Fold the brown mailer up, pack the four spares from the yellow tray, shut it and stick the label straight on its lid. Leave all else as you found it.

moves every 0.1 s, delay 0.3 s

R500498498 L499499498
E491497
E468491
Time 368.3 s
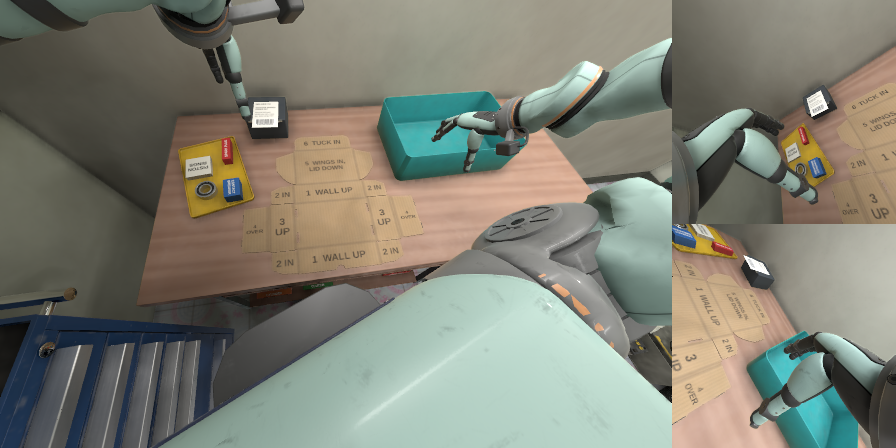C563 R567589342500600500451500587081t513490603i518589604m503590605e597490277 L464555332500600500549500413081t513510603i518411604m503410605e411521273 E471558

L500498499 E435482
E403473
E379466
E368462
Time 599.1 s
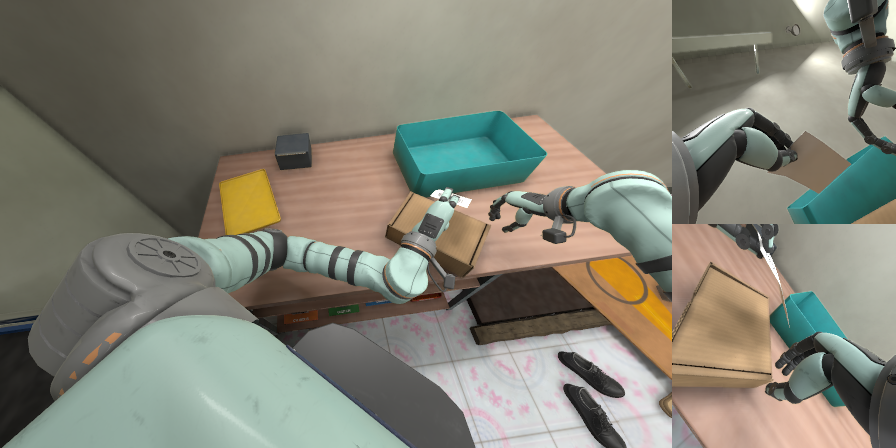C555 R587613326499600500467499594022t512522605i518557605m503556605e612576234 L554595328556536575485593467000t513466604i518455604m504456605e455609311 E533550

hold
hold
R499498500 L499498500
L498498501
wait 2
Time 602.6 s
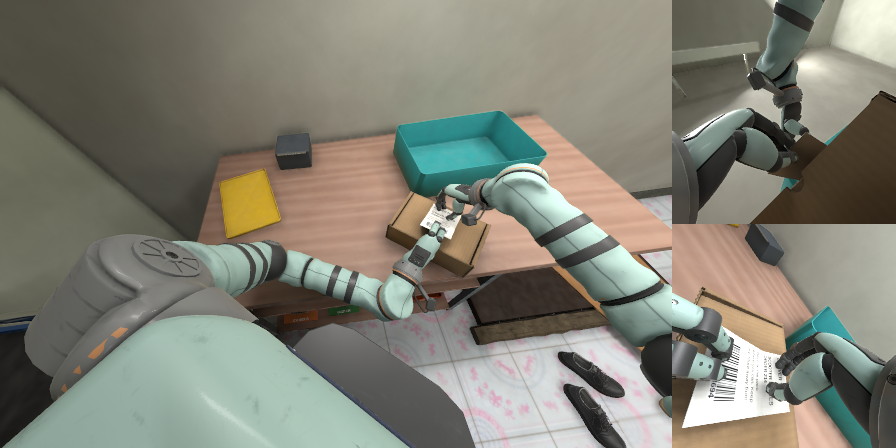C555 R563621342499600501467499594021t513523604i518556605m503556605e597581251 L551617324553536577476593473002t513469604i518453604m504454605e452613306 E533550

Rt500499501i500501501 Lt500507500m500497501
Rm500503502
Rm500503501 Li500499500
R500502499i499501500 L500497499t499500500
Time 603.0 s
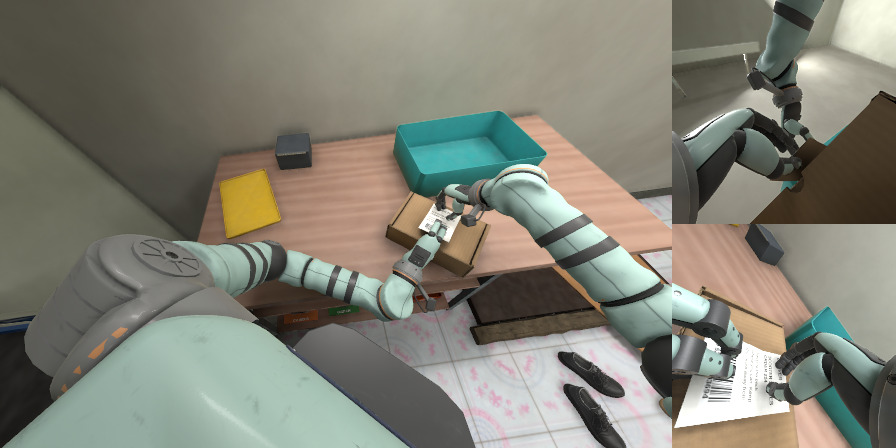C555 R563621341500600501467499594021t513523604i518556605m504556605e597581251 L551617324553536577476593473021t513479604i518446605m504446605e452613306 E533550

Lt500499500
Rm499502501 Lt500498500
Ri500502500 L499498500t500497500
Lt500497500
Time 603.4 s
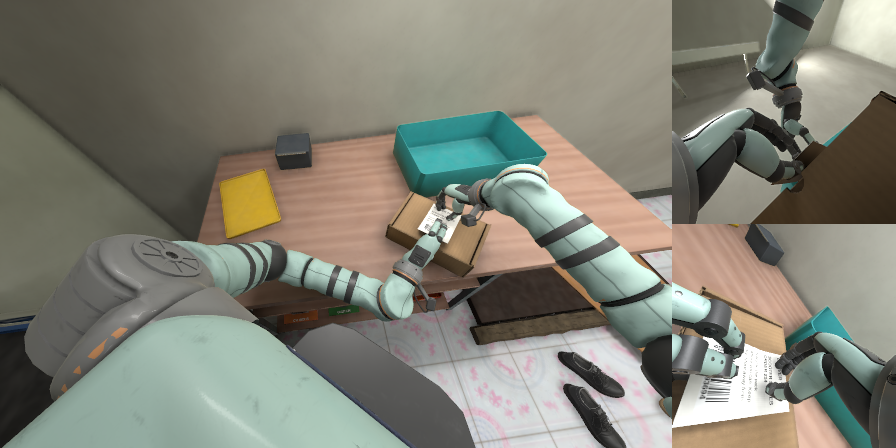C555 R563621341500600501467499594022t513522605i518556605m504557605e597581251 L552616324553536577476593473024t513482604i518445605m504444606e452613306 E533550

L500498500t500497500
Lt499497500
hold
Rt501500499
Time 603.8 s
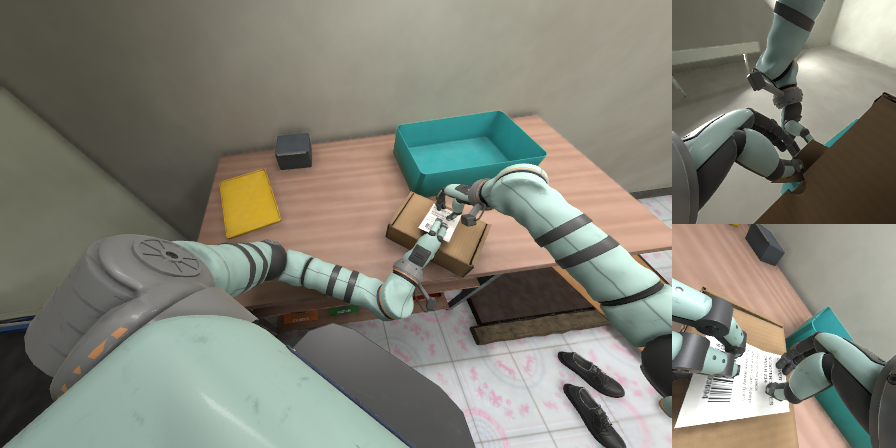C555 R563621342500600501467499594022t512522605i517557605m503557605e597581251 L551616324553536577476593473021t513479604i518445605m504444606e452613306 E533550

hold
Ri501500501
L499499499
Rt500500501 L498499497
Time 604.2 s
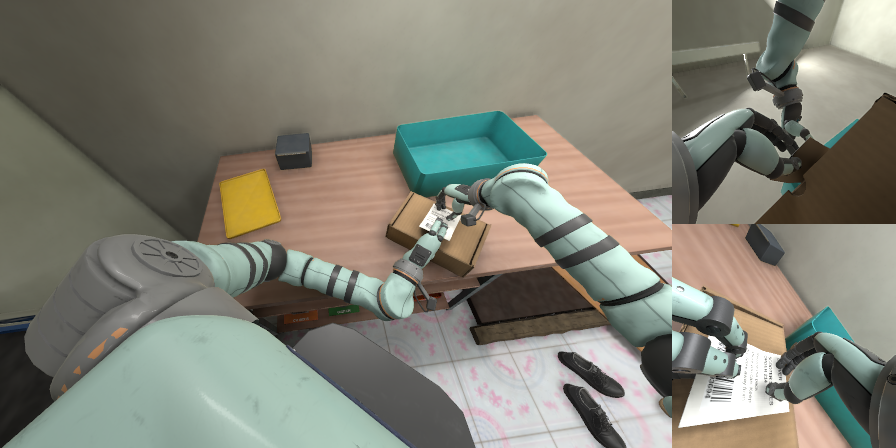C555 R563621342500600501467499594022t513522604i517557605m503557605e597581251 L552616324553536577476593473019t513476604i518445605m504444606e452613306 E533550

L496500494
Ri500501500 L494500491
L492498489t500499499
L490497487
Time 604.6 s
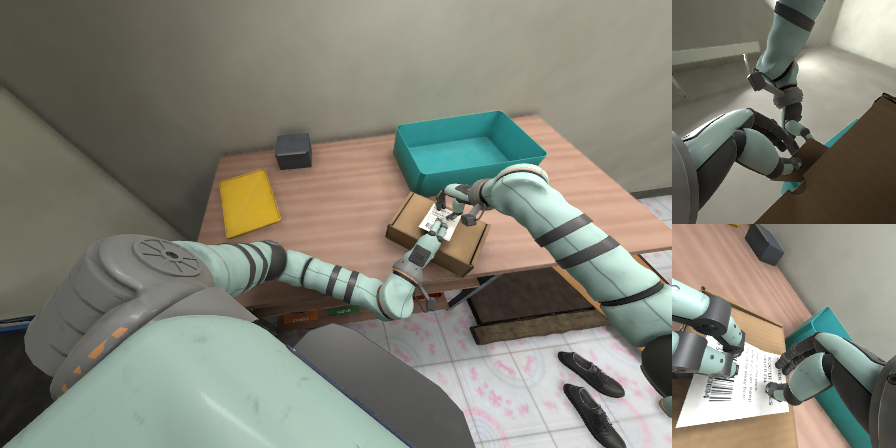C555 R562621341500600501467499594022t513522604i518556606m503556605e597581251 L551616323553536577476593473020t512477605i518445605m504444606e451613306 E533550

Rt499500500i500503500 L493498490
L497499495t500501500
Rm501502501
L500499500
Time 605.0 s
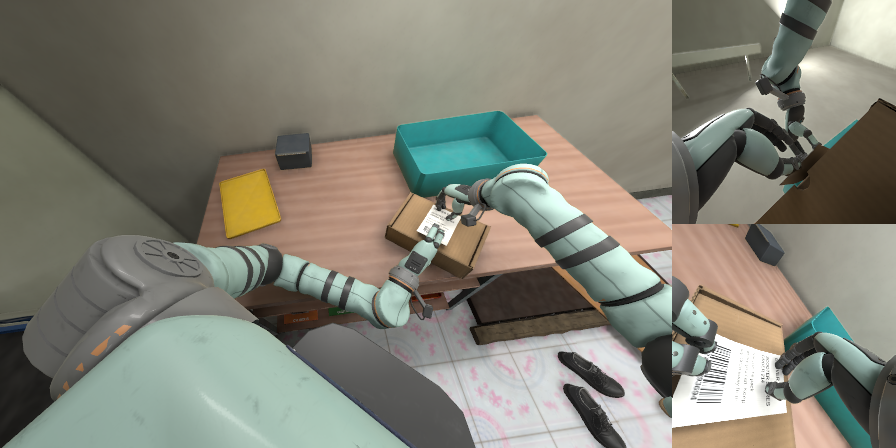C555 R563621342500600501467499594021t513522605i518556605m503557605e597581251 L548616319553536577476593473019t512476604i518445605m504444606e449614304 E533550

hold
Ri499501500
Ri499500500 L498498500t500503501i500497500m500497500
R498504497t498500499 L490493502t500509501i500491500m500491500
R496506494500501500500 L481487504t500514500i500486500m500486499e484494508
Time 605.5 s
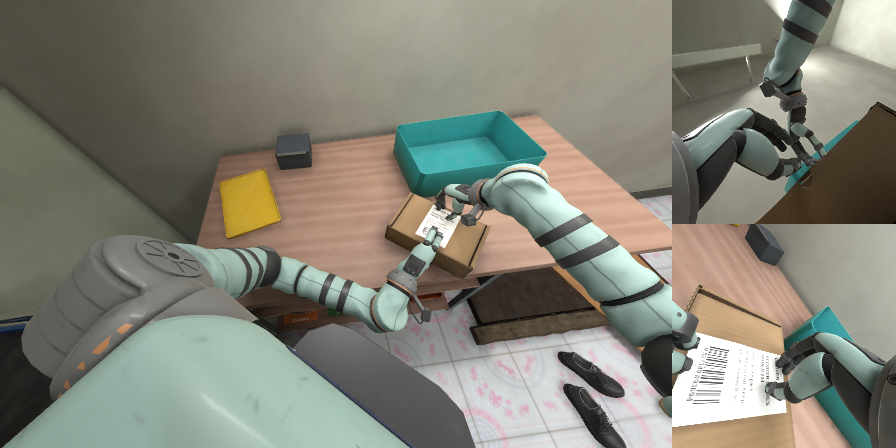C555 R563621342500600501467499594022t513522605i518558605m504557605e597581251 L547616318553536577476593473020t512477604i518445605m504444606e448615303 E533550

R493507491t499499500m500502502 L473482505t500517500i500483500m500483500e476491511
R492507488t501500500m500501501 L468480506e471489511
R491507486t502507499i501495499m500498500 L467479507e469488510
R491507485t503513497i500490498m500495499 L468479507e470487508
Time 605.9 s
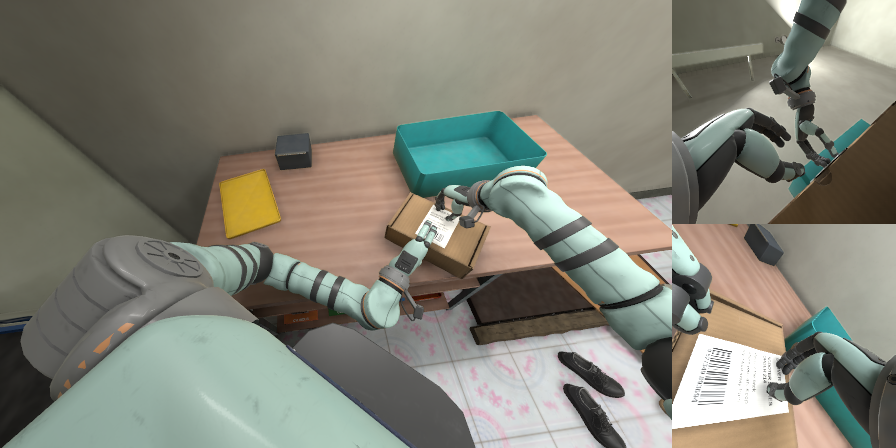C555 R561621340500600503468498595022t511523604i517558605m504557605e597582250 L538610320553536577476593473051t512492605i518428606m504428605e441612307 E533550

R491507485t504514496i500489497m500494498 L473482506e474487506
R491507486t504507498i500493498 L480486504e481490504
R491507485t500487503i501505502m500503501 L489492502e491495502
R491506484i501509503 Le498499500
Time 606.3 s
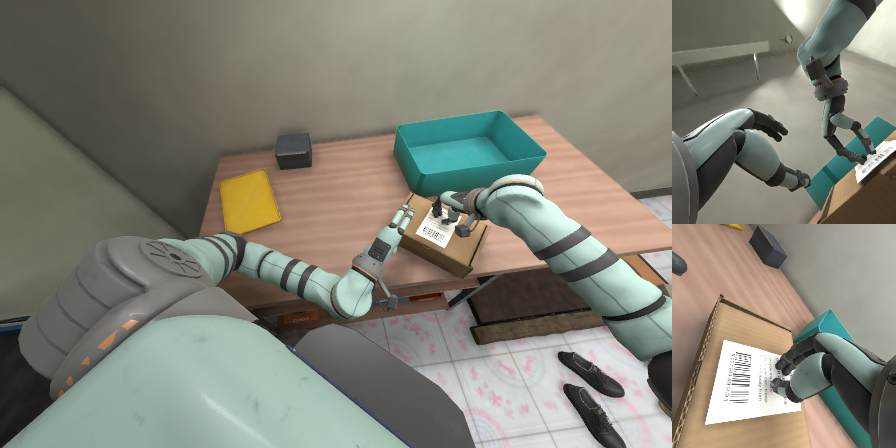C555 R558621335500600503468498595005t512535601i517552604m504553604e599584247 L526603323553536577476593473059t512497605i518425605m504424606e428606310 E533550

R491505485i501511504m500506503
R491506486t500491502i501509502m500505502
R492507488t501493502i502507502
R493507490t501497501
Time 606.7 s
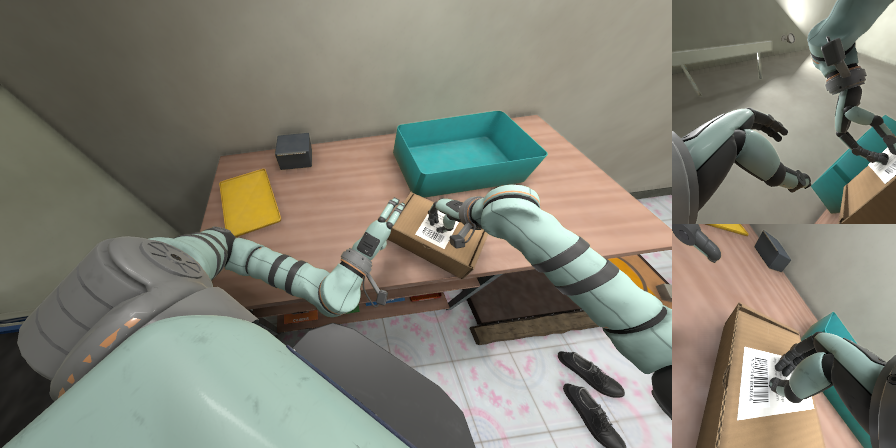C555 R554621330500600503468498595017t512526603i517555605m503555604e600585245 L523601324553536577476593473060t512497605i518425605m504424606e425605311 E533550

R495507493t501497501m500501501
Ri501501501
hold
Ri501499500m500500501
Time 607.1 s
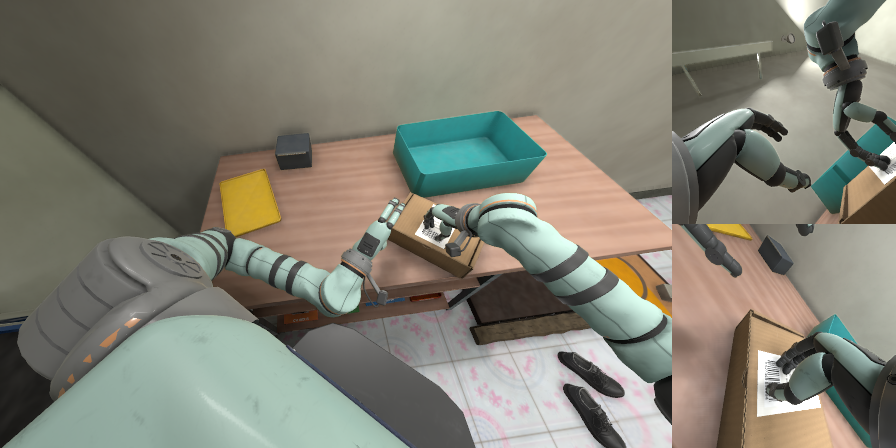C555 R552621327500600503468497595025t512521605i518560606m503558605e601586243 L524601324553536577476593473060t512497605i518425605m504424606e425605311 E533550

Rt502499501i501499500
Rt502500500i501498499m500499500
Ri500497499
hold
Rt503500500i499497500
Rt503501500i499497500m501499501
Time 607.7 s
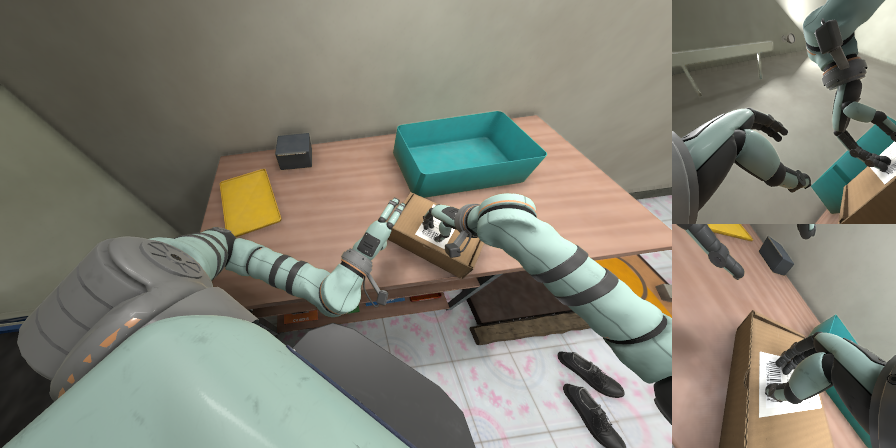C555 R552621327500600502468498595025t512521605i519560606m503558605e601586243 L524601324553536577476593473060t512497605i518425605m504424606e425605311 E533550

Ri499496500
L501499500
R501502497498500500500t503494500i500503499m500507500
R501493497t502487500i500510499m500515500
R503481495t500483500i500518499m500520500
R506470491t498487500m500516500
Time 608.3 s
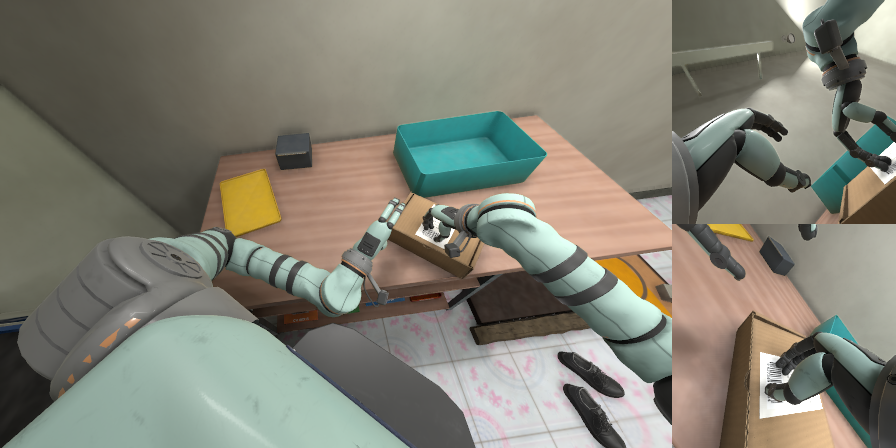C555 R551621326500600501468499595029t515518605i518560605m504559605e601586243 L524601324553536577476593473060t512497605i518425605m504424606e425605311 E533550

R511469485i500508500m500507500
R519471479m500501500
R524474476
R525476475
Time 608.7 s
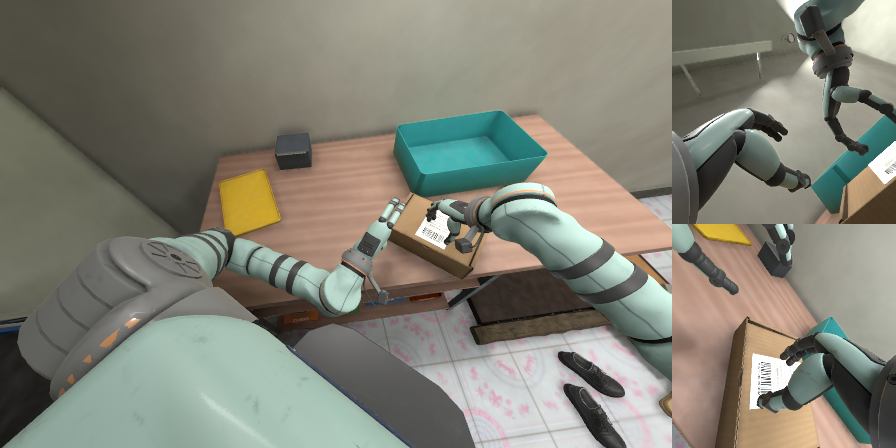C555 R554611322500600501468499595060t514504605i518576605m504577606e605580242 L524601323553536577476593473060t512497605i518425605m504424606e425605310 E533550

R522479477e517489477
R517484482
R511489489
R504495495
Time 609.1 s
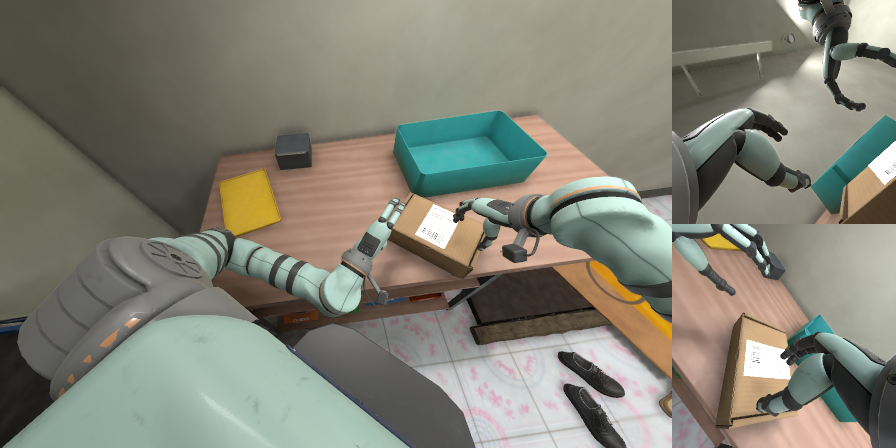C555 R564601312500600501468499595060t513503605i518576605m504576606e614574232 L524601323553536577476593473060t512497605i518425605m504424606e425605311 E533550

hold
R500499499
hold
R498501504t500505500i500494500m500495500
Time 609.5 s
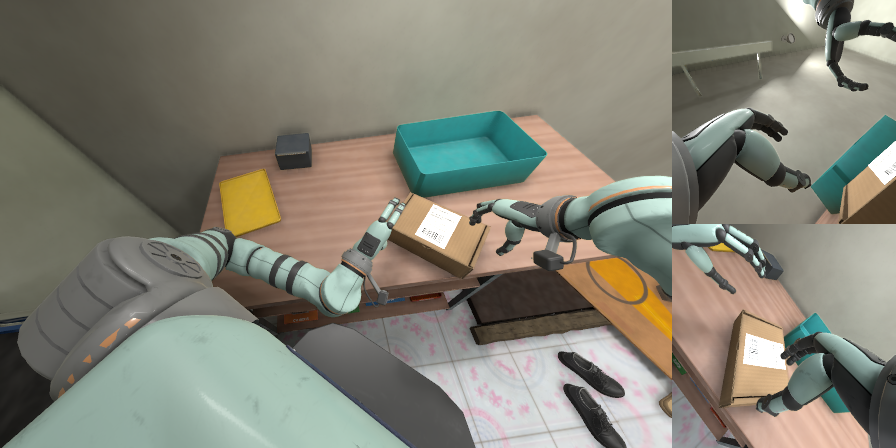C555 R567598310500600501468499595060t513503605i518576605m504576606e616572229 L524601323553536577476593473060t512497605i518425605m504424606e425605311 E533550

R496506512t500510500i500488500m500489500
R495511520t500511500i500487500m500488500
R494515525t500511500i500488500m500488500
R493516527t500510500i500495500m500494500
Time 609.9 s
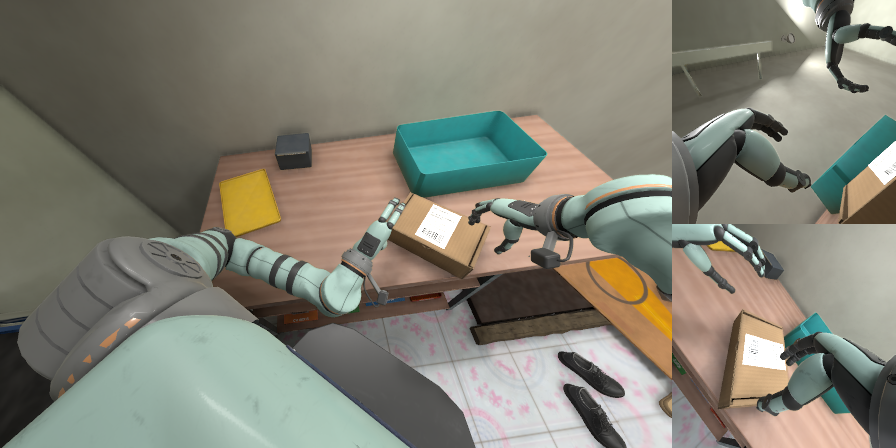C555 R566600314500600500468500595047t513509605i518568605m504569606e615573231 L524601324553536577476593473060t512497605i518425605m504424606e425605311 E533550

R493516528t500505500i500496500m500494500
R492516527t500503500
R492516527t500504499i500497499m500497499
R493515526t501516496i500489498m500494498
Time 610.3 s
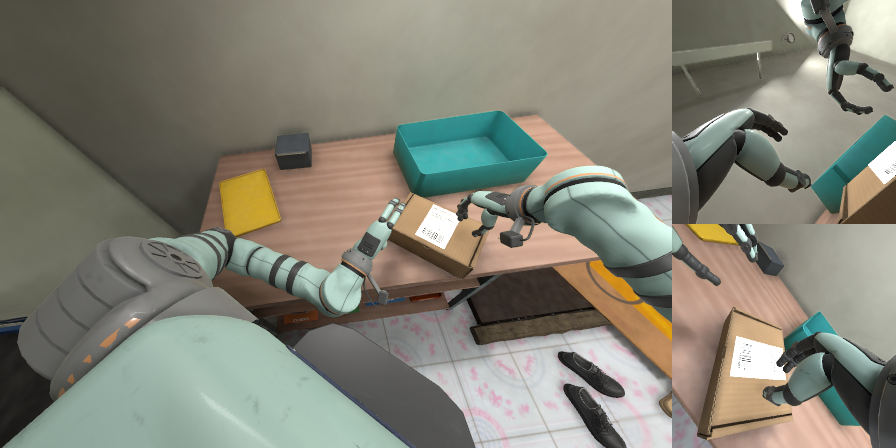C555 R564607324500600500468500595029t513518605i518560605m504560606e608577240 L524601323553536577476593473060t512497605i518425605m504424606e425605310 E533550

R494515523t500504499i500498500m500498499
R496515517t500510497i500494499m500496499
R498513509t499493502i500505501m500503501
R500510503
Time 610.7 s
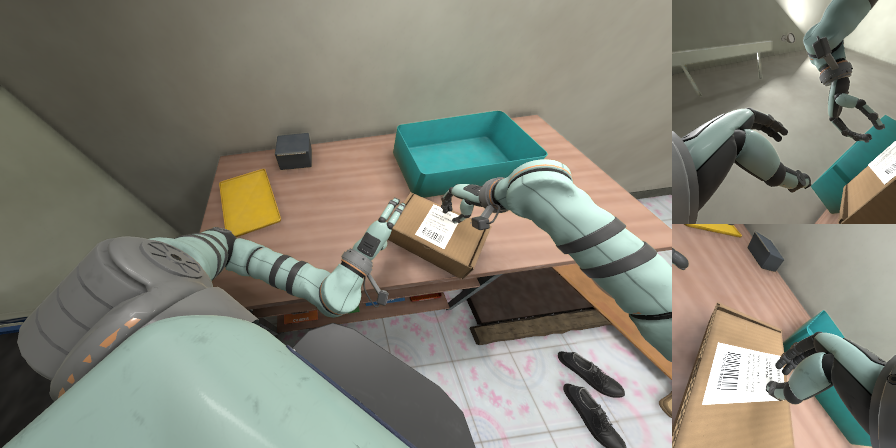C555 R561615336500600500468500595013t514528603i518552604m504555604e600580248 L524601323553536577476593473060t512497605i518425605m504424606e425605310 E533550

R501509500
R501508499
R501506500
R502506501
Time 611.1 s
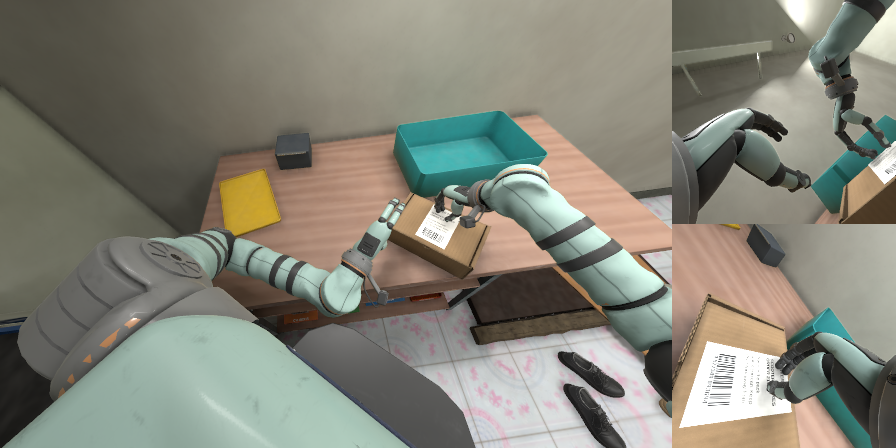C555 R561621339500600500468499595022t513522605i518557605m504557605e598582250 L524601323553536577476593473060t512497605i518425605m504424606e425605310 E533550

R503506503
R505506504i500502501
R505506505m499502501
R505506504
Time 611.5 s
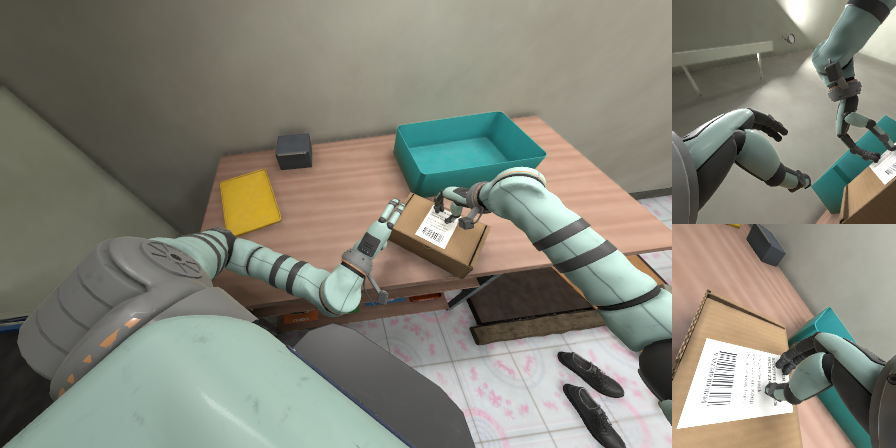C555 R562621341500600501468499595023t514520605i518556605m504557605e597582251 L524601324553535577476593473060t512497605i518425605m504424606e426605311 E533550

Rt496503499
Rt496504499i499504500
Rt496504499m500503502
Rt496504499i499505501
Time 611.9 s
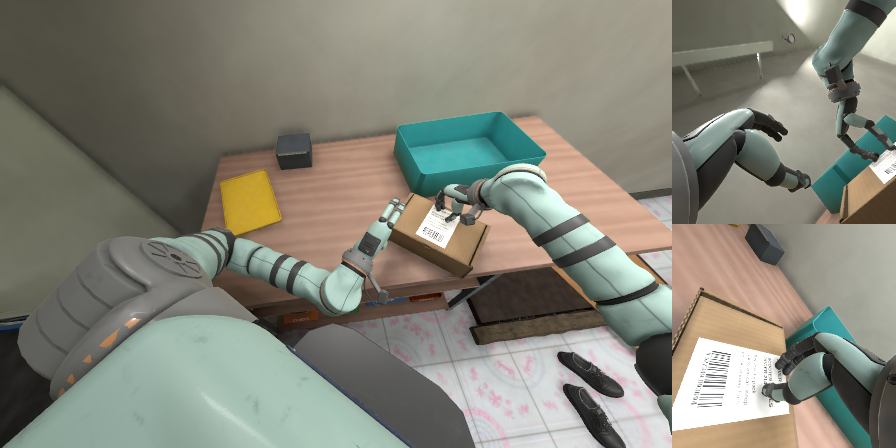C555 R563621342500600500468499595025t515519605i518555605m503557605e597582252 L524601324553535577476593473060t512497605i518425605m504424606e426605311 E533550

R502499499t496497500i500511501m500510502
R502488498t496490499i500518500m500518501
R503476493t500483500i500524498m500525499
R504468482t502486500i500512499m500514499
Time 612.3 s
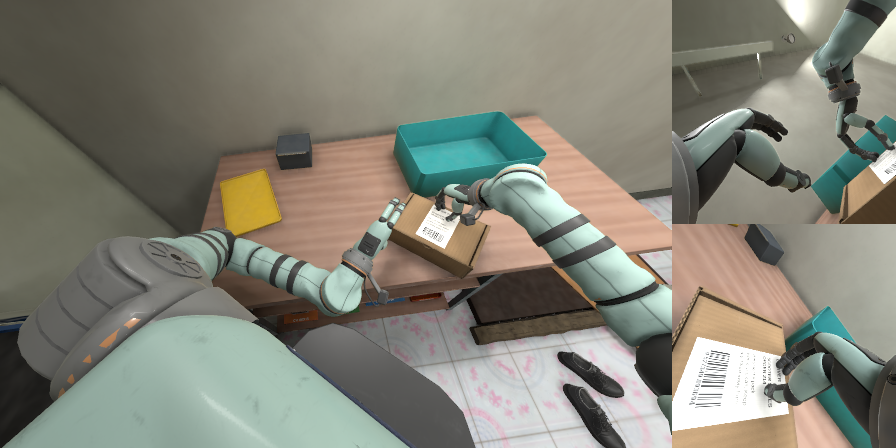C555 R563621342500600501468499595026t511520604i517559605m503558605e597582252 L524601324553536577476593473060t512497605i518425605m504424606e426605311 E533550

R507469470i500503500m500504499
R511474461i500497501m500497500
R513477456
R513479456
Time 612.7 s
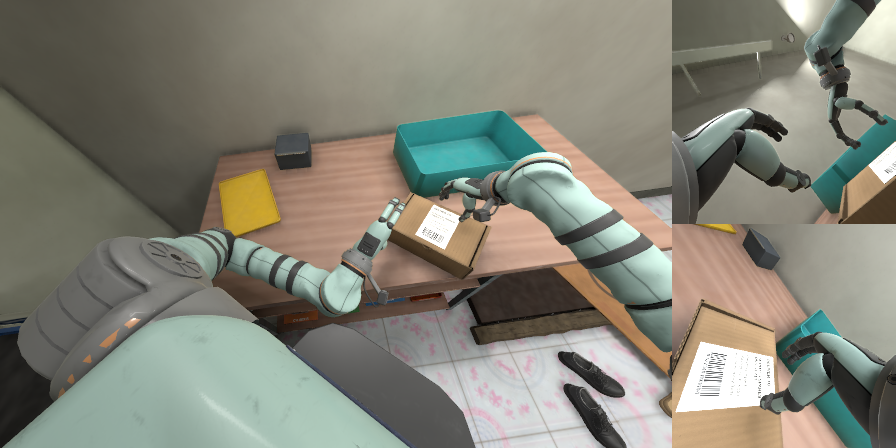C555 R565609334500600501468499595062t512505604i517579605m503579605e604577246 L523601323553536577476593473060t512497605i518425605m504424606e425605310 E533550

R512482461
R509484469
R505490479
R502495491
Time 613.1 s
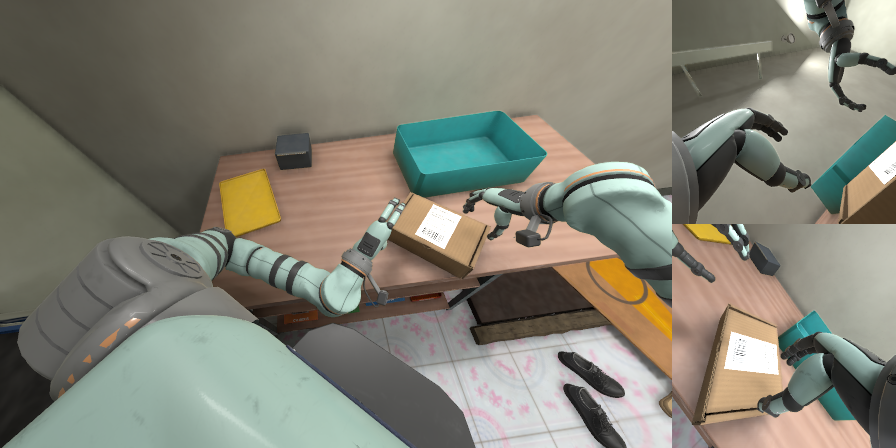C555 R570600316500600501468499595060t512503604i517576605m503576605e614573232 L524601323553536577476593473060t512497605i518425605m504424606e425605311 E533550

R500498498
hold
hold
hold
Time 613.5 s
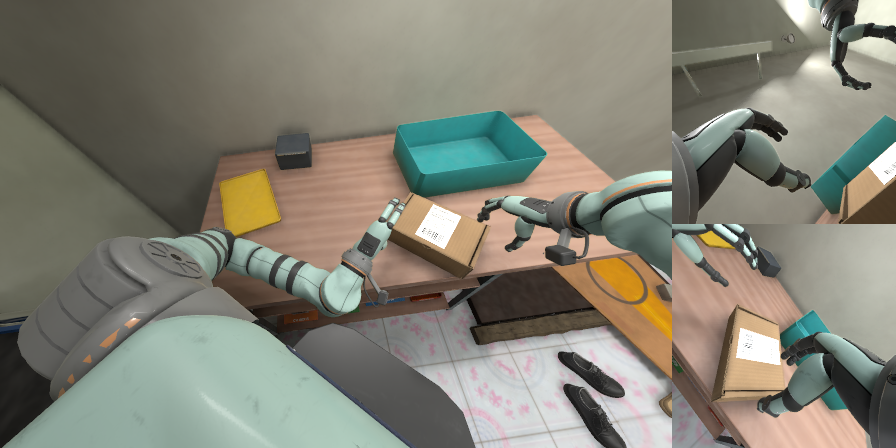C555 R572598311500600501468499595060t512503604i517576605m503576605e617571228 L524601324553536577476593473060t512497605i518425605m504424606e425605311 E533550

hold
hold
hold
hold
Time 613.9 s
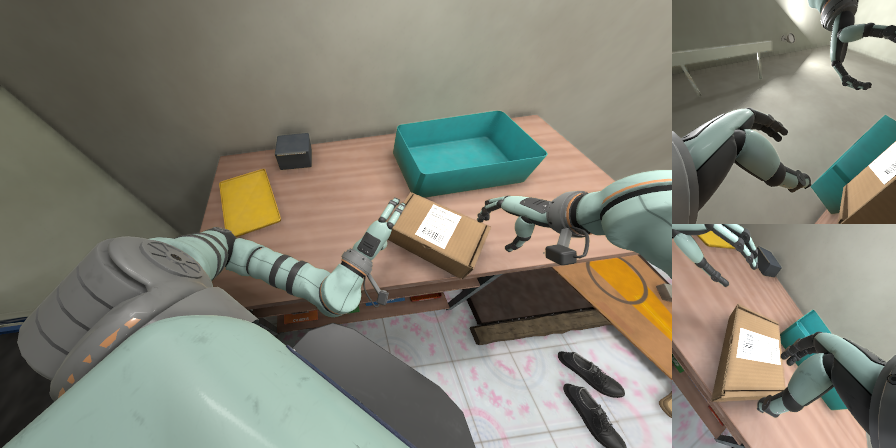C555 R572598311500600500468499595060t512503604i517576605m503576605e617571228 L524601323553536577476593473060t512497605i518425605m504424606e425605311 E533550

hold
hold
hold
hold
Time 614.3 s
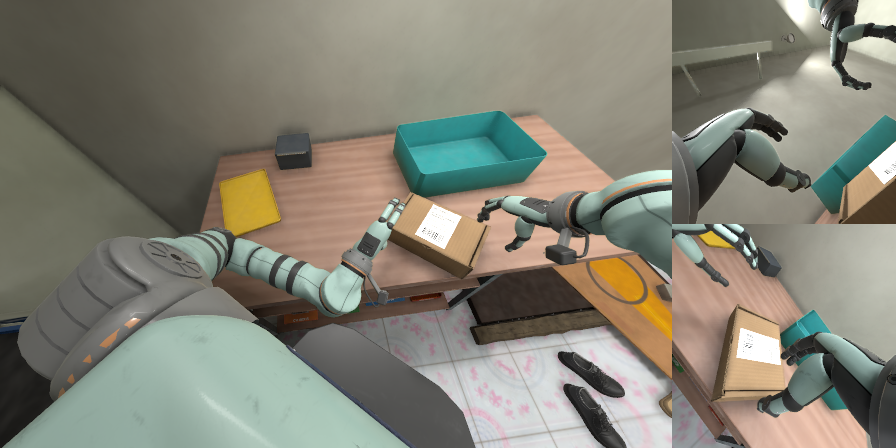C555 R572598311500600500468500595060t512503604i517576605m503576605e617571228 L524601323553536577476593473060t512497605i518425605m504424606e425605310 E533550

done
